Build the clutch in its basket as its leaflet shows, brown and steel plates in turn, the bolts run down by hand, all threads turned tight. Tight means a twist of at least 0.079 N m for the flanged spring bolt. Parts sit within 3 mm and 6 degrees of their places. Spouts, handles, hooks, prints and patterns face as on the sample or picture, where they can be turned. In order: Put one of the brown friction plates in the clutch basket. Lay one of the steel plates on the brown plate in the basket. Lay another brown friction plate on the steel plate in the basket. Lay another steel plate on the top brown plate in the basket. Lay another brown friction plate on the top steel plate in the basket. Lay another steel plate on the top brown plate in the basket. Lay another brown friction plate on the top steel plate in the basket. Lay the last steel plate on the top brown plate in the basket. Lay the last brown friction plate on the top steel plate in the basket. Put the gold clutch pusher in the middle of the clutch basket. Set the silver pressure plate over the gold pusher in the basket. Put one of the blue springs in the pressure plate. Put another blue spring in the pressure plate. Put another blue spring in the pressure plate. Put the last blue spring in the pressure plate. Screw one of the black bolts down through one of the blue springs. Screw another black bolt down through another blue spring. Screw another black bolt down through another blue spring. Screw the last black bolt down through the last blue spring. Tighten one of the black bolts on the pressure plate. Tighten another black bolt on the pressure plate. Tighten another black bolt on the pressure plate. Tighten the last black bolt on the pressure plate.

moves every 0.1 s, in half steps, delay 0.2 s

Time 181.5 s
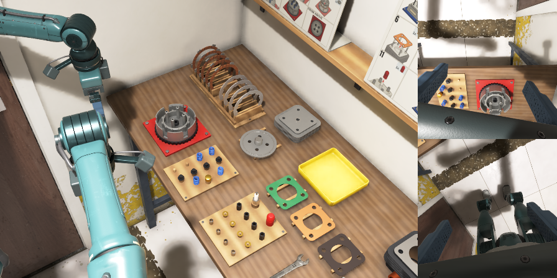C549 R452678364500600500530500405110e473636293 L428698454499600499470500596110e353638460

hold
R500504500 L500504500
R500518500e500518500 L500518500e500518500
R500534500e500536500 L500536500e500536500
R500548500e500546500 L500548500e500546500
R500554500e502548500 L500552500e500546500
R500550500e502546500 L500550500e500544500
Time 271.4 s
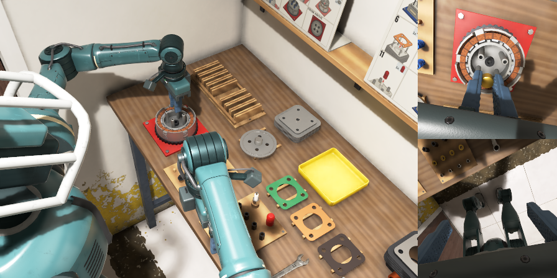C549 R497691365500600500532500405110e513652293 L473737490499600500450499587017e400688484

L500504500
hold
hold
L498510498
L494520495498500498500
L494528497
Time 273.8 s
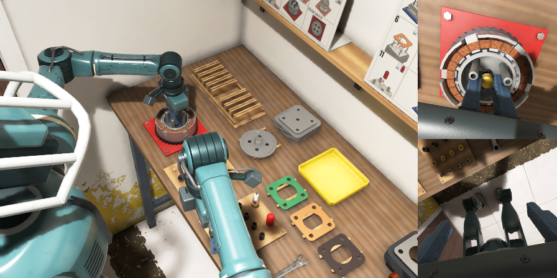C549 R497691365500600500532500405110e513652293 L472751489500600501451499587017e398690483

L500504500
hold
hold
L500504500500500500510
L500504500500500500507
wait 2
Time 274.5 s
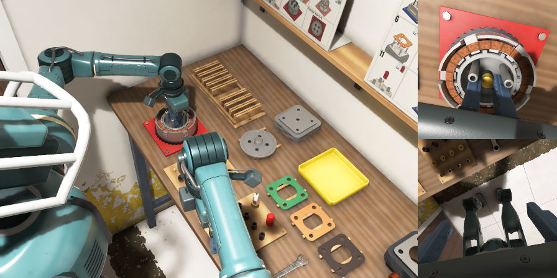C549 R497691364500600500532500405110e513652293 L472752489500600501451499587025e398690483

L500490500
L500478500
L500460500
L500444500
L508436499500492500514
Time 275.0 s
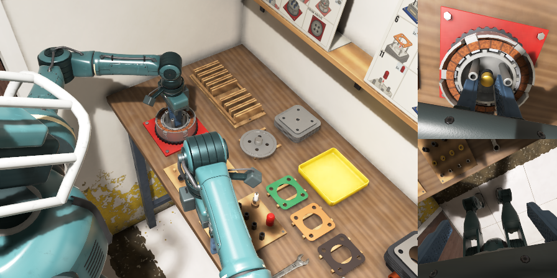C549 R497691365500600500532500405110e513652293 L472750490500600501451499587024e397690483

L523440494500482500500
L550458487500466500500
L574480479500446498500
L591496473500434498500
L597502472500430498500
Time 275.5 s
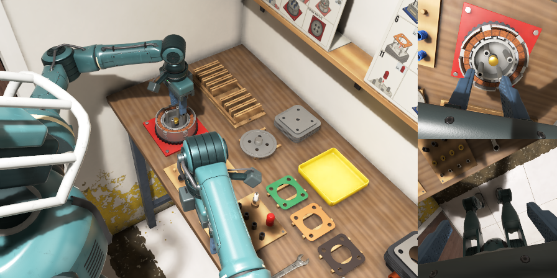C549 R497691365500600500532500405110e513652293 L479735488500600501435499576038e408692483

L597506472500428498500e599516476
L597510474500428498500e598510470
L595518475500430498500e594510463
L593528473500432498500
L591534475502434498500
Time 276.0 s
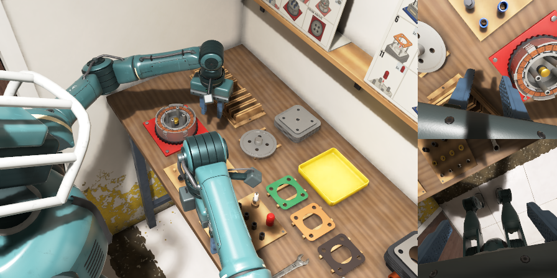C549 R497691365500600500532500405110e513652293 L503736481500600501404500527038e430696478

L589540475502436498500
L583540476500440498500
L574538479500446498500
L556532488502458498500
L531528493502476498500
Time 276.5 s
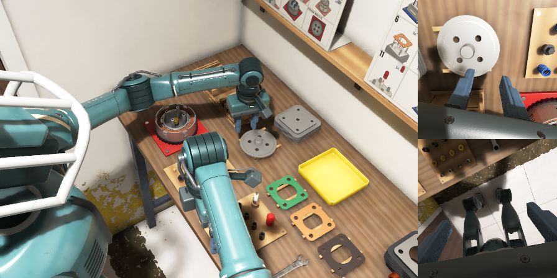C549 R497691365500600500532500405110e513652293 L527745474499600501405500467038e454698464

L512520499500490498500
L504512500
L502504500500500498500
hold
hold
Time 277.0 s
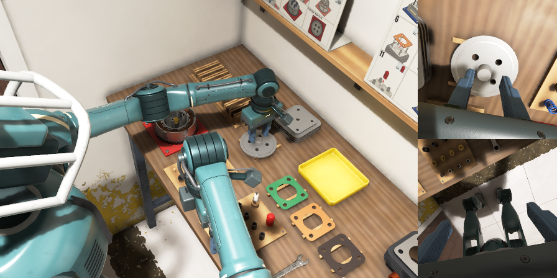C549 R497691365500600500532500405110e513652293 L535751472499600502415500448038e462697455

L502506504500502500500
L503514506
L504518504
L502520502
L502518500
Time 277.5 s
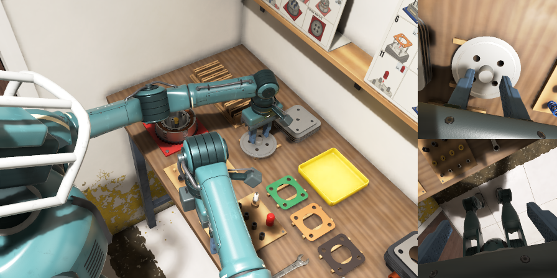C549 R497691365500600500532500405110e513652293 L535752473500600502414501449038e463698454

L500516500500500500462
L500510500
hold
hold
L500496500
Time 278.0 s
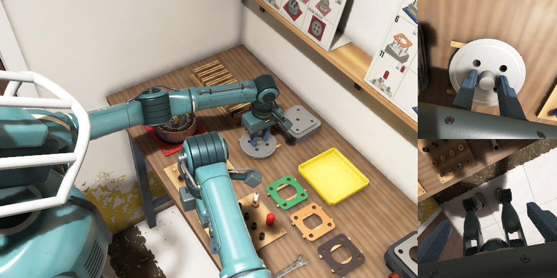C549 R497691365500600500532500405110e513652293 L536756473500600502414501449025e463699453

L500484500
L496466500
L479450504
L457442512e448494557
L428446521
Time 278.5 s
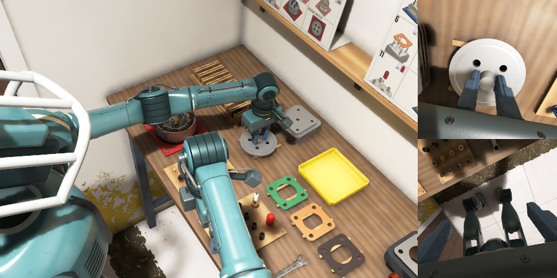C549 R497691365500600500532500405110e513652293 L536753473500600502414501449023e463698454

L409454525
L399464526
L397468526
L395474528
L393482527
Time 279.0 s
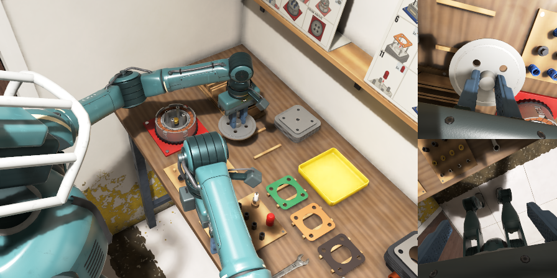C549 R497691365500600500532500405110e513652293 L516740478501600502414502449023e443699471

L393490527
L393496527500500500500e391476529
L397498528e393468521
L407500525e402464512
L432506517e429470505
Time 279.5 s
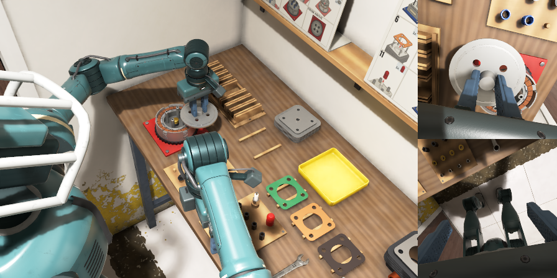C549 R497691365500600500532500405110e513652293 L485736486500600502414502449023e408695483

L457512512e456478502
L479512506500502502500e480490500
L494508501
hold
hold
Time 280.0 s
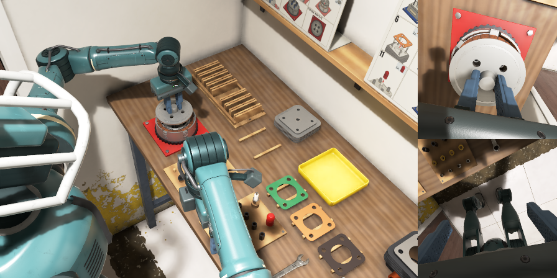C549 R497691365500600500532500405110e513652293 L471738489500600502414501449023e397690483

hold
L500500500500500498500
L500502500500498496500
L498506502500498496500
L498508502
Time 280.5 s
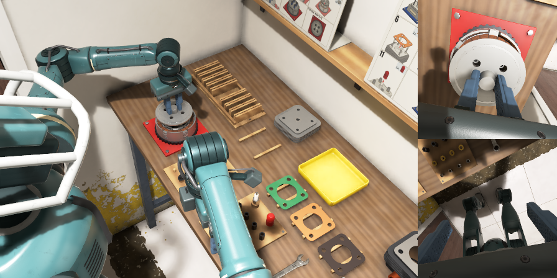C549 R497691365500600500532500405110e513652293 L472739489501600502414502450023e397690483

L500510500
L500512500
L500516500
L500500502
L500500500
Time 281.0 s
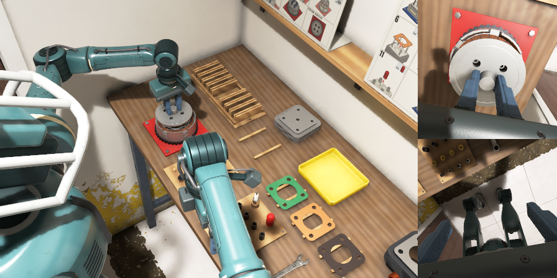C549 R497691364500600500532500405110e513652293 L471739489502600502414503449023e396689483

hold
hold
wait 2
L498496500
L498492500
L500492500
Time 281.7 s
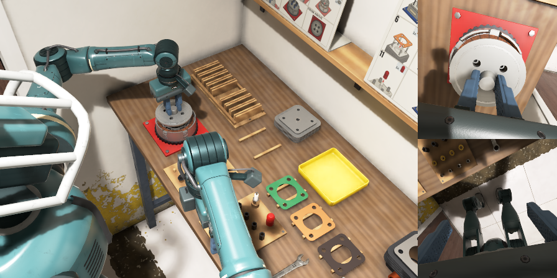C549 R497691365500600500532500405110e513652293 L471740489502600502414503449023e396689483

hold
hold
hold
L500500500502500498500
L500504500502500496500
L500506500502502496500
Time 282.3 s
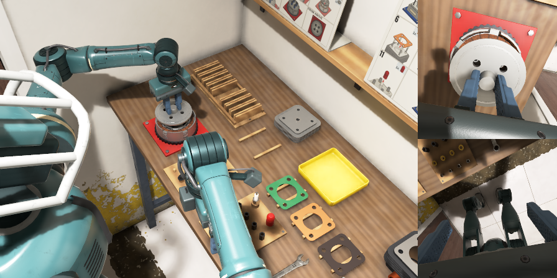C549 R497691365500600500532500405110e513652293 L471739489502600502414503449023e396689483

L500508500
L500510500
L500514500
L500518500
L500500502
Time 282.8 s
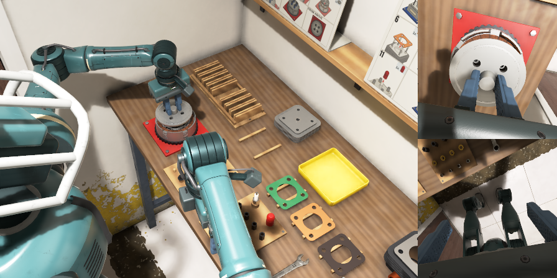C549 R497691364500600500532500405110e513652293 L471739489504600504414506450023e394688483

L500500500
hold
hold
hold
hold
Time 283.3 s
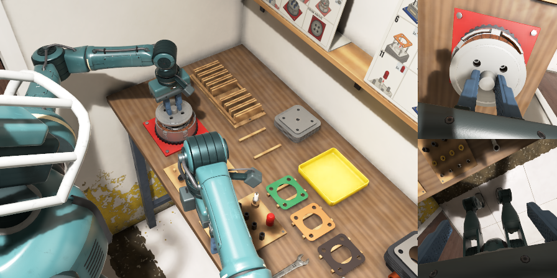C549 R497691365500600500532500405110e513652293 L471739489504600504414505450023e395688483

hold
L500502500
L500504500
L500506500
hold
L500508500
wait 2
L500506502
L502506500
hold
L500508498
hold
L500506498
L498506498
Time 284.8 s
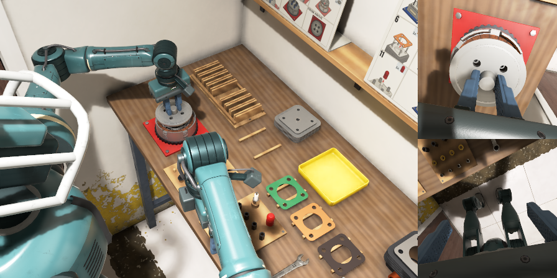C549 R497691364500600500532500405110e513652293 L471739489504600504414505450023e395688483

L496508498
L498508500
L498508502
L498506504
hold
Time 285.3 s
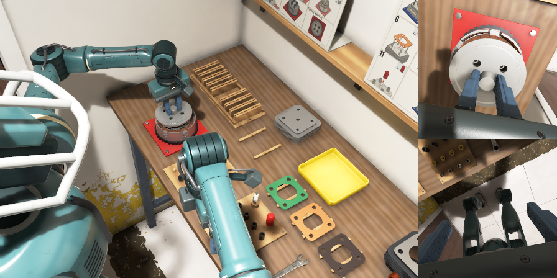C549 R497691364500600500532500405110e513652293 L471739489504600504414506450023e394688483

L501506506
hold
hold
L504506500
L504508498
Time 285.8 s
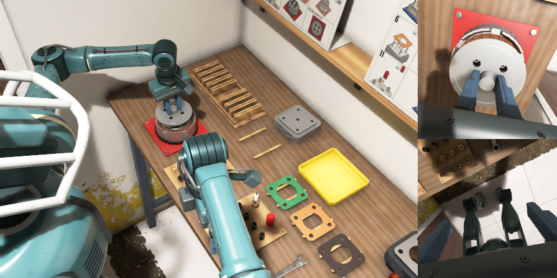C549 R497691364500600500532500405110e513652293 L471739490504600503414505450023e395689483

L504506496
L504506496
L505508494
L501506492
L498506498
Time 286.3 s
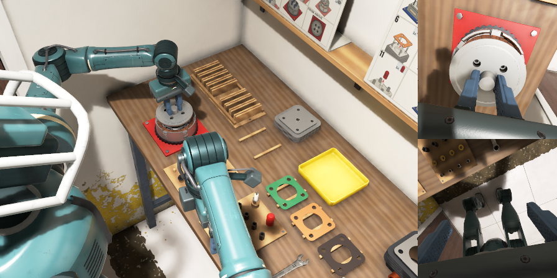C549 R497691364500600500532500405110e513652293 L472740489504600504414505450023e395689483

L498504500
L498502502
L498504502500500500500
L500504502
L500506502
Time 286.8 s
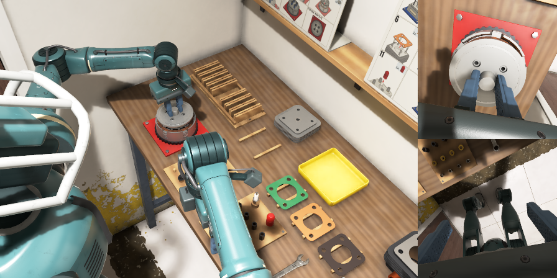C549 R497691365500600500532500405110e513652293 L472741489504600504414506450023e395689483

L500506500
L500506500500500498500
L500506500
L502506500
L502508500
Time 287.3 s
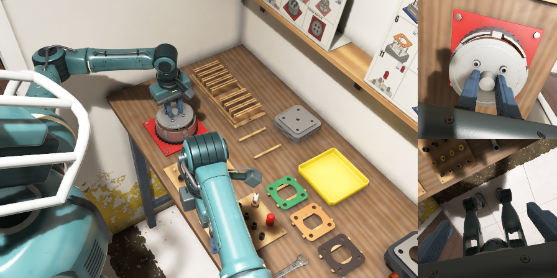C549 R497691365500600500532500405110e513652293 L472743489505600504414506450023e395689483

L502508500
L502506500500500498500
L502506500
L502506502
L500506502
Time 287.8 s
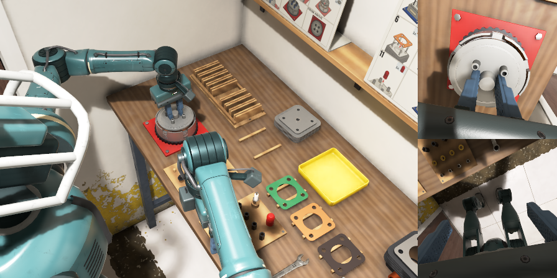C549 R497691365500600500532500405110e513652293 L472745489506600504414507450023e394690483

L502506500
L502506500500500500500
L502508500
L500508500498500500500
L500508500
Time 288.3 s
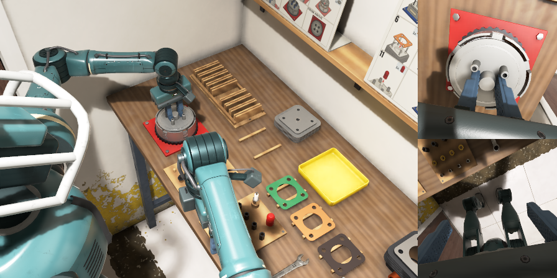C549 R497691364500600500532500405110e513652293 L472746489505600503414506450023e395690483

L500508500500500502500
L498508500500500502500
L498506500500500502500
L498506500498500502500
L498506500498500504500
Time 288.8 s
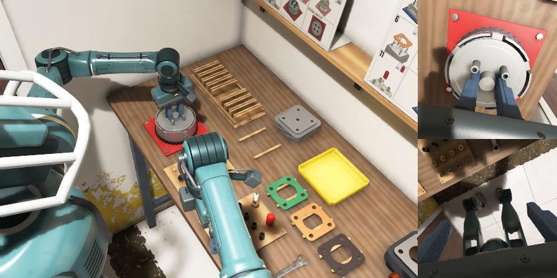C549 R497691364500600500532500405110e513652293 L472746489503600502414504450023e396691483

L500500500502500500500
L500500500502500498500
hold
hold
hold
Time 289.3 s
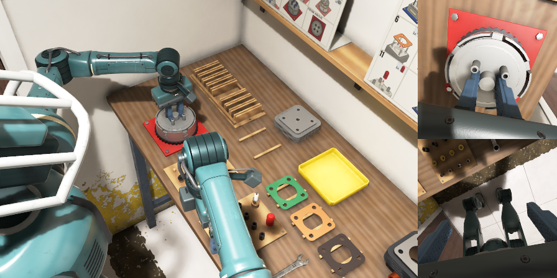C549 R497691365500600500532500405110e513652293 L472746489503600502414504450023e396691483

hold
L500500500502500498500
hold
L500504500
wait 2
L500500500
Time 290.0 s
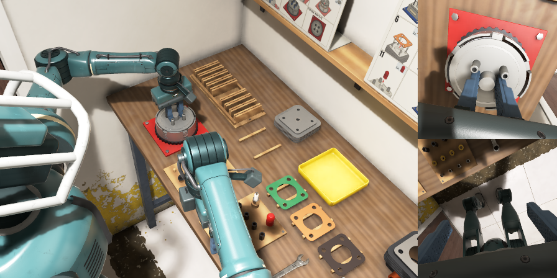C549 R497691364500600500532500405110e513652293 L472746489503600503414504450023e396691483

hold
hold
L500500500500500500500
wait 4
L500500500500500500510
L500500500500500500507
hold
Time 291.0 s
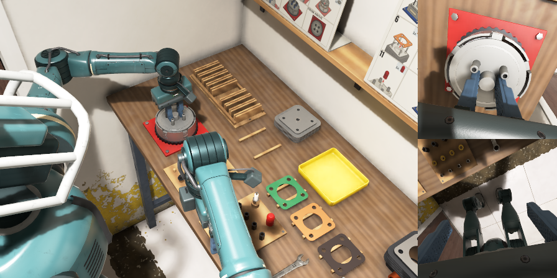C549 R497691365500600500532500405110e513652293 L472746489503600503414504450023e396691483

hold
L500496500
L500486500
L504476496500502498500
L512468479500516500500
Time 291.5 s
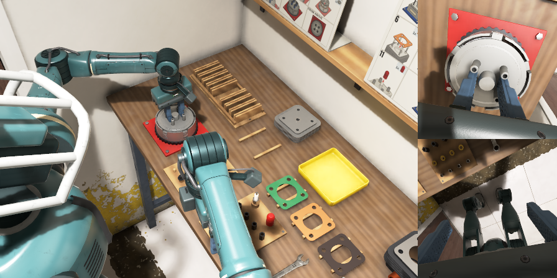C549 R497691365500600500532500405110e513652293 L472746489503600503414504450030e396691483

L525466456500532502500
L546474422498550502500
L568482384494566497500
L556512405500566504500
L548532420498562504500
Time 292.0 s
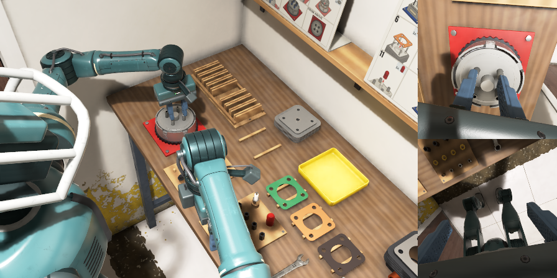C549 R497691365500600500532500405110e513652293 L478739479502600502403503474030e405695483

L541538430498554504500
L534536439500542502500
L520534464500524502500
L507530487500510500500
L502518498
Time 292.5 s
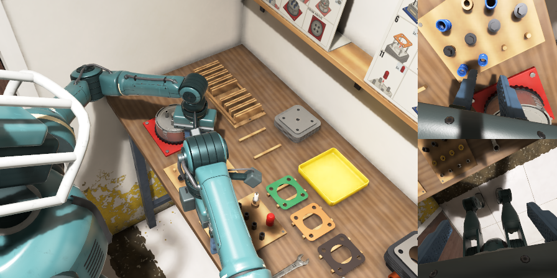C549 R497691364500600500532500405110e513652293 L489746460500600501402500521030e418703479

hold
hold
hold
hold
hold
hold
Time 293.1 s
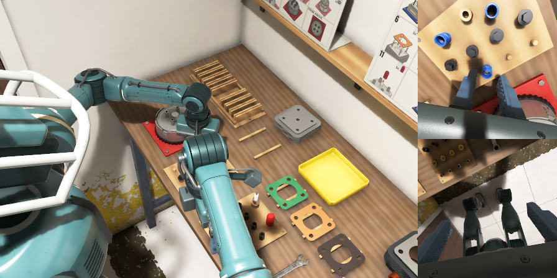C549 R497691365500600500532500405110e513652293 L490751458500600501403500525030e419705478

L500498500
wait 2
L500502500
L500508500
L500516500500502502500
L500520500
L500520500
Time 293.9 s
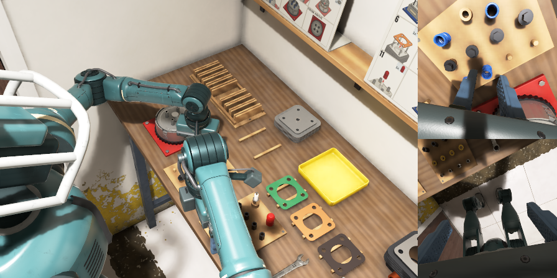C549 R497691365500600500532500405110e513652293 L490751459500600501403500525030e419705478

L500518500
L500516500500500500470
hold
hold
hold
